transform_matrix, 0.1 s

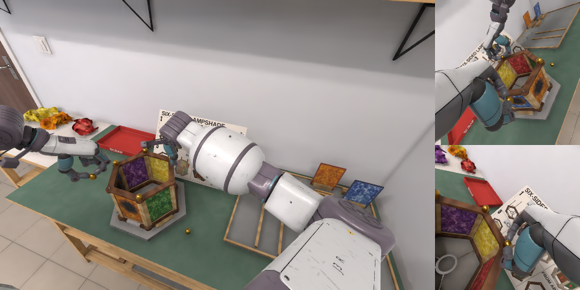R 668 -64 190, 5 3 -100, 91 40 6, 5, tips 24 38 133, 29 71 135, 9 56 79. L 503 144 231, 4 -3 -100, -69 72 -5, 4, tips 25 -40 133, 27 -72 136, 9 -56 78. Base. Camera 105 -287 723, 78 7 -62, 12 -99 5
right matrix: -0.403 0.914 0.053 0.668 0.915 0.402 0.028 -0.064 0.005 0.060 -0.998 0.190; gripper: 0.005; thumb: 0.024 0.038 0.133; index: 0.029 0.071 0.135; middle: 0.009 0.056 0.079
left matrix: -0.723 -0.690 0.035 0.503 -0.691 0.722 -0.032 0.144 -0.003 -0.048 -0.999 0.231; gripper: 0.004; thumb: 0.025 -0.040 0.133; index: 0.027 -0.072 0.136; middle: 0.009 -0.056 0.078
base: 0.000 0.000 0.000

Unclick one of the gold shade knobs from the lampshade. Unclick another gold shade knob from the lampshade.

right matrix: -0.404 0.913 0.054 0.668 0.915 0.403 0.027 -0.064 0.003 0.060 -0.998 0.190; gripper: 0.000; thumb: 0.026 0.052 0.128; index: 0.030 0.057 0.128
left matrix: -0.723 -0.690 0.033 0.508 -0.691 0.722 -0.034 0.195 -0.001 -0.048 -0.999 0.221; gripper: 0.000; thumb: 0.025 -0.046 0.129; index: 0.028 -0.067 0.133
